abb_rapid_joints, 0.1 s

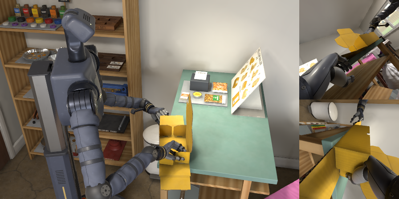R joints 6 47 -44 116 8 -24 -35, 482 -147 876, 82 -9 -56, 12 99 1, 0, tips 11 39 124, 22 51 126, 4 50 123, -12 50 120, -28 50 109. L joints 1 19 8 63 117 -78 -113, 453 226 799, 40 -70 -59, -29 51 -81, 19, tips 15 -30 124, 21 -64 125, 4 -64 125, -12 -65 122, -26 -65 109. Torso joints 774. Base. Camera 207 -1282 1951, 9 84 -54, 99 -12 -2
T_ROB_R: MoveAbsJ [5.8,47.0,-44.1,115.8,7.5,-24.2,-34.7], vmax, fine, tool0;
T_ROB_R: g_MoveTo 0.0;
T_ROB_R: Set_thumb [11.2,38.8,123.6];
T_ROB_R: Set_index [21.8,50.9,125.8];
T_ROB_R: Set_middle [3.6,50.5,123.2];
T_ROB_R: Set_ring [-12.0,50.3,120.4];
T_ROB_R: Set_little [-28.3,49.6,109.5];
T_ROB_L: MoveAbsJ [0.7,19.2,7.6,62.8,116.7,-78.2,-112.9], vmax, fine, tool0;
T_ROB_L: g_MoveTo 19.4;
T_ROB_L: Set_thumb [14.9,-29.7,124.2];
T_ROB_L: Set_index [20.9,-64.3,125.3];
T_ROB_L: Set_middle [4.0,-63.9,125.3];
T_ROB_L: Set_ring [-12.3,-64.5,121.9];
T_ROB_L: Set_little [-26.0,-64.6,109.0];
Set_torso [774.3];
Set_base [0.0,0.0,0.0];

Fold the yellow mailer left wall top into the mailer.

T_ROB_R: MoveAbsJ [4.7,46.0,-44.0,113.3,6.0,-21.7,-35.1], vmax, fine, tool0;
T_ROB_R: g_MoveTo 0.5;
T_ROB_R: Set_thumb [20.5,76.1,102.6];
T_ROB_R: Set_index [18.3,26.4,113.6];
T_ROB_R: Set_middle [5.1,43.1,119.9];
T_ROB_R: Set_ring [-11.9,48.5,119.3];
T_ROB_R: Set_little [-26.4,47.2,108.5];
T_ROB_L: MoveAbsJ [1.4,20.5,6.8,64.7,116.1,-78.6,-110.0], vmax, fine, tool0;
T_ROB_L: g_MoveTo 19.9;
T_ROB_L: Set_thumb [15.1,-29.7,124.1];
T_ROB_L: Set_index [20.9,-64.5,125.3];
T_ROB_L: Set_middle [4.0,-64.4,124.9];
T_ROB_L: Set_ring [-12.4,-64.9,122.0];
T_ROB_L: Set_little [-29.0,-68.6,109.0];
Set_torso [773.4];
Set_base [0.1,0.0,0.0];
